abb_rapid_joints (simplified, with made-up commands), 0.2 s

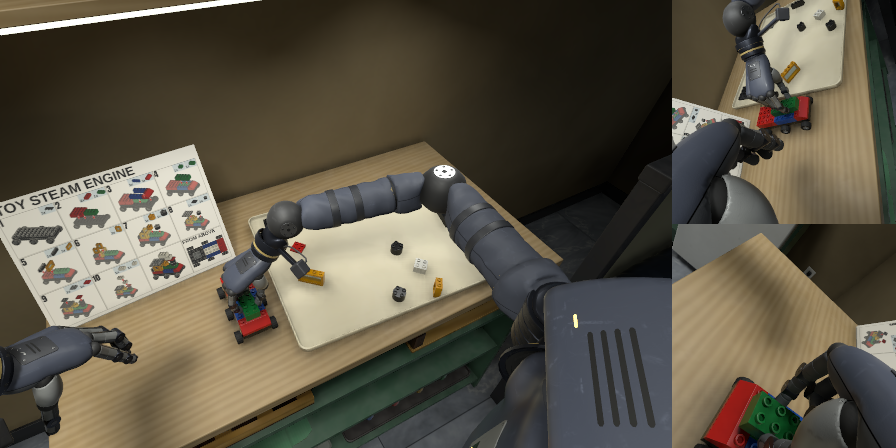R joints 88 48 -94 90 99 -48 -20, 600 -168 78, 3 -1 -100, 54 84 1, 14, tips 18 26 124, 18 66 126, 7 45 63, -10 43 56, -22 42 50. L joints 87 23 -53 56 101 -100 -57, 614 131 254, 0 0 -100, 8 100 0, 96, tips 15 12 123, 21 -106 124, 4 -106 125, -13 -107 122, -28 -104 102. Torso joints 635. Base. Camera 216 192 818, 32 -63 -71, -89 -46 2
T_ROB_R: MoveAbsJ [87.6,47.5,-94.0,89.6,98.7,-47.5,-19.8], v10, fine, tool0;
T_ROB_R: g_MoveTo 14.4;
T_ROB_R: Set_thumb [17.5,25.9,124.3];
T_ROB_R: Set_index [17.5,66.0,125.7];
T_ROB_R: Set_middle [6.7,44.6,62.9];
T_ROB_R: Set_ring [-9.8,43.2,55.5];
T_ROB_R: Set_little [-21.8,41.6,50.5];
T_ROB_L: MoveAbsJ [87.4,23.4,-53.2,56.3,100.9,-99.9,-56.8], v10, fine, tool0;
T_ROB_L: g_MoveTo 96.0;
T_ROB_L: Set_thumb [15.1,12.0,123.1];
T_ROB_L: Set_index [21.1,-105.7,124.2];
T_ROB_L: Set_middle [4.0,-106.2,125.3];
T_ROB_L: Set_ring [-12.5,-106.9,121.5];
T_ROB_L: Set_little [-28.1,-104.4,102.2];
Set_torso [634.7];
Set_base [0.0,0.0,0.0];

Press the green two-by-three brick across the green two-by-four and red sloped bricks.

T_ROB_R: MoveAbsJ [87.3,47.5,-94.1,89.5,98.5,-47.3,-19.9], v10, fine, tool0;
T_ROB_R: g_MoveTo 0.3;
T_ROB_R: Set_thumb [19.6,55.0,114.2];
T_ROB_R: Set_index [20.0,36.2,113.6];
T_ROB_R: Set_ring [-10.0,43.5,55.3];
T_ROB_R: Set_little [-21.4,41.7,50.5];
T_ROB_L: MoveAbsJ [87.4,23.3,-53.2,56.2,100.9,-99.9,-56.9], v10, fine, tool0;
